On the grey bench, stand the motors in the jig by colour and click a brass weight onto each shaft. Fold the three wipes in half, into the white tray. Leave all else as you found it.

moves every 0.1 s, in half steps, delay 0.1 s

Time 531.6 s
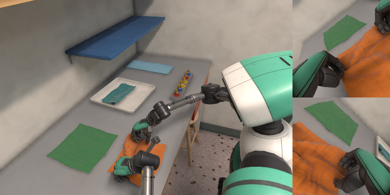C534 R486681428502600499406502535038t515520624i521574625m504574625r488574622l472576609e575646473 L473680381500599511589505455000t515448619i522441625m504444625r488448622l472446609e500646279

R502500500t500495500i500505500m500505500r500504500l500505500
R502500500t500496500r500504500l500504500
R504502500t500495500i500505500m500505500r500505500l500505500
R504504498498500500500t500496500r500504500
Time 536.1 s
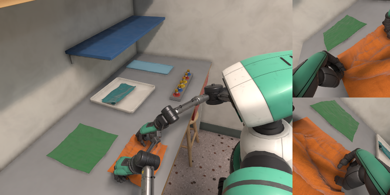C534 R492684425500600500406500535030t515529625i521562626m504587625r487571622l472575609e579648474 L474680380500599511589505455000t515448619i522441625m504444625r488448622l472446609e500646279

R498504502t500507499i500494500r500495500l500495500
Ri500494500r500495500l500495500
Rt500502499i500494500r500495500l500495500
Ri500493499r500495500l500495500
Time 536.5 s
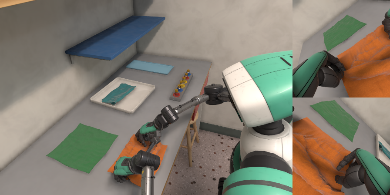C534 R492684425500600500406500535023t515534625i521557626m504588625r487564622l472568609e579648474 L474680380500599511589505455000t515448619i522441625m504444625r488448622l472446609e500646279

Ri500492499r500495500l500495500
Rt501501499m500499500r500497500l500497500
Rt503523491i499486494m500493499r500504500l500502500
Rt506540478i498478487m500486498
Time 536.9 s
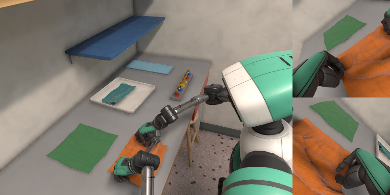C534 R492683425499600500406500535021t515534624i521551626m504588625r487559622l472563609e579648474 L473680381500599511589505455000t515448619i522441625m504444625r488448622l472446609e500646279

Rt508547468i497473482m500484497
Rt508543470i496471483r500501500
Rt510535475i496469483m500493499r500498500l500498500
Rt508515491i498481489m500496500r500496500l500496500
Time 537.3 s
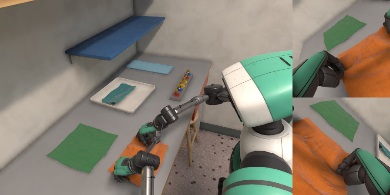C534 R492684425500600500406500535000t513567608i520538619m504572622r487564622l472566609e579649474 L473680381500599511589505455000t515448619i522441625m504444625r488448622l472446609e500646279

Rt507511494m500497500
R500498500502500502500t503470516i501510505m500509503r500499500l501499500
Rt503477515i501508504m500499503r500495500l501495500
R500500500500500500500t504481512r500494500l500494500
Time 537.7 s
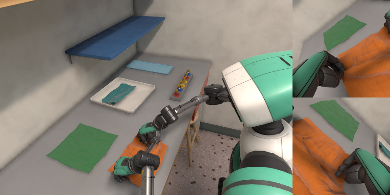C534 R492684425499600501406499535000t510558615i520542623m504573624r487561622l472563609e579648474 L473680381500599511589505455000t515448619i522441625m504444625r488448622l472446609e500646279

Rt505492506m500497501
R502504500t505498503m500495500r500494500l500494500
Rm500495500r500494500l500494500
R500500500500500500500m500495500r500494500l500494500
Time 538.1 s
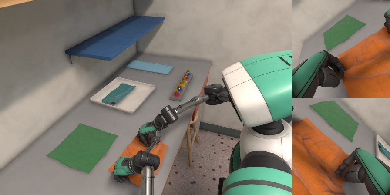C534 R492684425499600501406499535000t510550623i521546624m504571626r487553622l472555610e579648474 L473680381500599511589505455000t515448619i522441625m504444625r488448622l472446609e500646279

Rt507515494i499490496m500493498r500500499l501500500
Rt510535479i497480489m500488495r500501499l501501500
Rt513547464i495472482m501485493r500501500
Rt512542467i494475484m501487495
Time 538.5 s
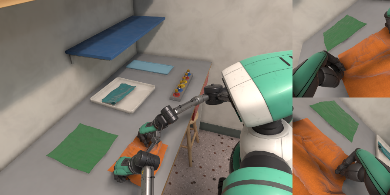C534 R492684425499600501406499535000t511558620i522544623m504565624r487551621l473553610e579648474 L473680381501599511589505455000t515448619i522441625m504444625r488448622l472446609e500646279

Rt513537470i496477485
R500496500
R502492500500500502500
R502486502t513534473i496478486
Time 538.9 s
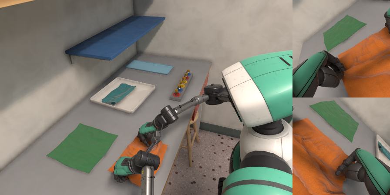C534 R492683425499600501406499535000t510561618i521542622m504566625r487551622l473553610e579648474 L473680381500599511589505455000t515448619i522441625m504444625r488448622l472446609e500646279

R500484502500500500500t510521485i498487492m501487496r500502500l500501500
R496482502498500496500t507496501i500502500m500488499r500504500l500503500
R496484502498500494500t505474505i501516503m500494501r500509500l500508500
R494488504498500494500t504477505i502516503m500493500r500505500l500506500
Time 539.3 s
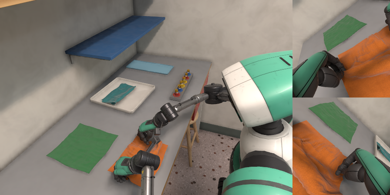C534 R491680426501600500406501535000t511554620i521543622m503562626r487555622l473556610e578647474 L473680381500599511589505455000t515448619i522441625m504444625r488448622l472446609e500646279

R496492504t503476505i502519504m500501500r500508500l499509500
R496496504498500496500t503487504i501511503m500499500r500501500l500502500
R496498504t501491501i500508501m500505500r500506500l500506500
Rt501497500i499503500m500502500r500502500l500502500
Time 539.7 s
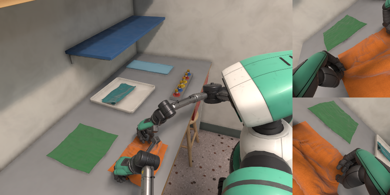C534 R491679426503600498406504535012t514533625i522561626m504561626r487561622l472563610e577647474 L473680381500599511589505455000t515448619i522441625m504444625r488448622l472446609e500646279

R498500502500500498500t501492500i499507500m500507500r500508500l500507500
R496500502t501499500i499501500m500501500r500501500l500501500
R496500502t501494500i499506500m500506500r500506500l500506500
R496500502t501499500i500502500m500502500r500502500l500502500
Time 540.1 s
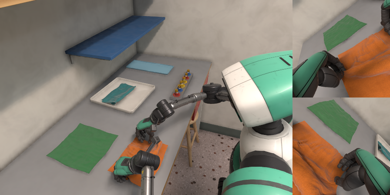C534 R490679427504600498406505535022t515528624i521566626m504565626r487566622l472568610e577647474 L473680381500599511589505455000t515448619i522441625m504444625r488448622l472446609e500646279

R498502502t500493500i500507500m500507500r500507500l500507500
R496504504498500498500t500498500i500501500m500501500r500501500l500501500
R498508504t500493500i500506500m500506500r500506500l500506500
R496508502t500498500i500501500m500501500r500501500l500501500
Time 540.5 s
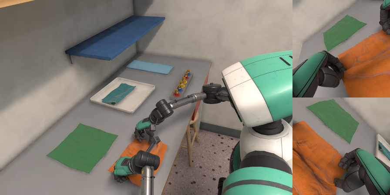C534 R489680428505600497407506535032t515523624i521571626m504570626r487571622l472573610e577647474 L473680381500599511589505455000t515448619i522441625m504444625r488448622l472446609e500646279

R498510502t500493500i500507500m500507500r500507500l500507499
R498510502t500493500i500507500m500507500r500507500l500507499
R498512502
R500510500
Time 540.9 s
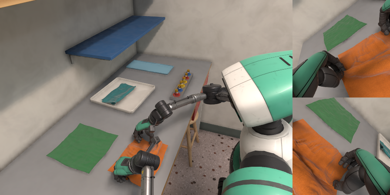C534 R489682428505600497407506535048t515515625i521578626m504578626r487579622l472581609e577648473 L473680381500599511589505455000t515448619i522441625m504444625r488448622l472446609e500646279

R500508500
R500506500t500498500i500502500m501502500r500502500l501502500
R496504502500500498500 L498500500
R494504502500500496500t500498500i500502500m500504500r500502500l500502500 L496500502
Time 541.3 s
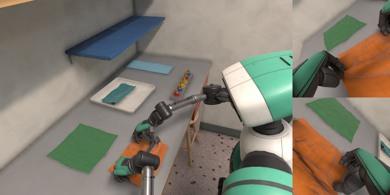C534 R488683428505600498407506535050t515513625i521579626m504579625r487581622l473583609e577648473 L473680381500599511589505455000t515448619i522441625m504444625r488448622l472446609e500646279

R492502505t500498500i500504500m500505500r500502500l500502500 L496500502
R492502505i500506500m500506500 L496500502
R490502505t500497500i500509500m500508500r500503500 L494500502
R490502505t500498500r500502500l500501500 L494498502
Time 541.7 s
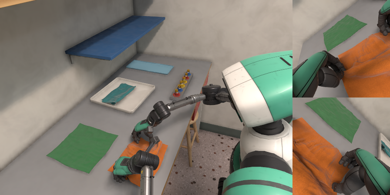C534 R487683429507600498407507535055t515511625i521580625m504583625r487583622l472585609e576648473 L473680381500599511589505455000t515448619i522441625m504444625r488448622l472446609e500646280

R490504505t500496500i500511500m500508501r500504500l500503500 L494498502
R492504505500500502500
R492504505t500495500i500512499m500508501r500504500l501501501 L496500502
R492504505i500510499l500502500 L494500502
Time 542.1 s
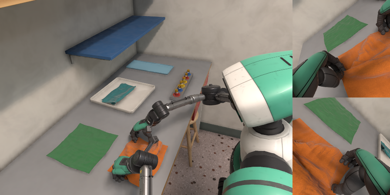C534 R486683429505600498406506535064t515508625i521589625m504586625r487587622l472589609e575648472 L472680381500599511589505455000t515448619i522441625m504444625r488448622l472446609e500646280

R490504505t501494500i500508499m500510500r500503500l501501500 L494500502
R490504505t501494499m500511500r500503500l500504499 L494500502
R490504505t501494499i500499500m500512500r500503500 L496500502
R492504505t500494500i500498501m500513500r500504500l499506498 L496500504
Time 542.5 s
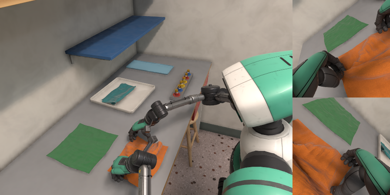C534 R484683430505600498406506535076t515502624i521596625m504589625r487591622l473592608e575648472 L471680381500599511589505455000t515448619i522441625m504444625r488448622l472446609e500646280

R492504505t500495500i500497501m500513500 L496500504
R492504505500500500500t500495500i500500501m500514500r500503500l500503499 L494500502
R492504505m500512500 L494500500
R492504505t500496500i500503500m500511500r500503500l500502499 L494500502
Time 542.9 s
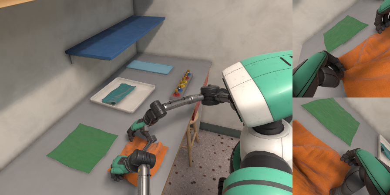C534 R483683430505600498406505535084t515496624i521594626m504597625r487594622l472595607e574648472 L470680382500599511589505455000t515448619i522441625m504444625r488448622l472446609e500646281

R490504507l500502499 L494500502
R490504507t500497500i500504500m500510500r500503500l500503499
R490504505500500500500i500502500 L496500502
R492504505t500498500i500504500m500503500r501503500l500504498 L496500502
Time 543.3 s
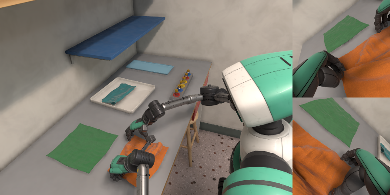C534 R481683431505600498406505535095t515492624i521598626m504606625r487597622l472598606e573648471 L469680382501599511589505455000t515448619i522441625m504444625r488448622l472446609e499646281

R492504505t500504501i500501500m500501500r501500500l500501500 L494500502
R492504505t500509502i500497500m500499500r500498500l500499501 L494500502
R492504505t500507501i500498500m500499500r500499500l500499501 L494500502
R492504505t500499500i500503500r500504500l500502499 L494500502
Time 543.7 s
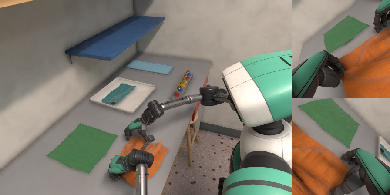C534 R479683432504600499406505535086t515498625i521596626m504602625r487597622l472598606e572648471 L468680383501599511589505455000t515448619i522441625m504444625r488448622l472446609e499647282

R492502505t500493498i500506499r500506500l500504498
R492502505500502500500t500494499 L496500502
R490502505t500495499i500503499m499506500r500504499l500504498 L496500502
R492502505m499506500e496494500 L494500502
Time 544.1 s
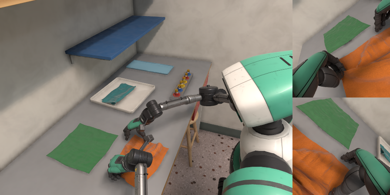C534 R478683432504600499407504536094t515491624i521599626m504600625r488603622l472602604e572648470 L467680383501599511589505455000t515448619i522441625m504444625r488448622l472446609e499647282

R492502505t500497499i500506498m499509500r500504500l500503498
R492502505m500508500 L496500502
R496498502498500500500i500503499m500507499
R498492500500500502500m500506499
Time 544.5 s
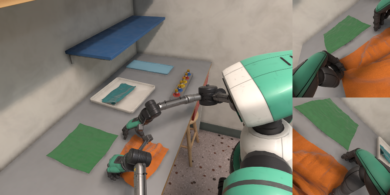C534 R477683433504600499407504536096t515488623i521603625m504609625r487607622l473602603e571647470 L467680383501599511589505455000t515448619i522441625m504444625r488448622l472446609e499647283

R500486500m500501500l499502499
R500484500m500497501
R500488500m500496501
Rm500497500
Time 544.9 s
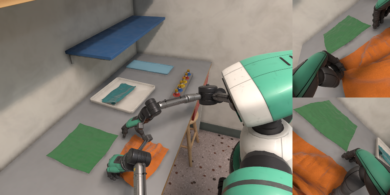C534 R476681433503600499407503536096t515488623i521606624m504608626r487607622l472604602e571646471 L467680383500599511589505455000t515448619i522441625m504444625r488448622l472446609e499647283

hold
hold
R502492500
R504484498
R506476498
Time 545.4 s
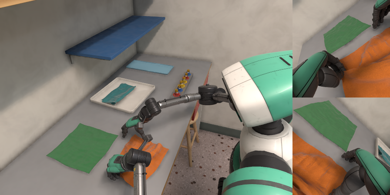C534 R477680433503600499407503536096t515488623i521606624m504607625r487607622l472604602e571646471 L467680383501599511589505455000t515448619i522441625m504444625r488448622l472446609e499647283

R508474495
R512476495
R514482495
hold
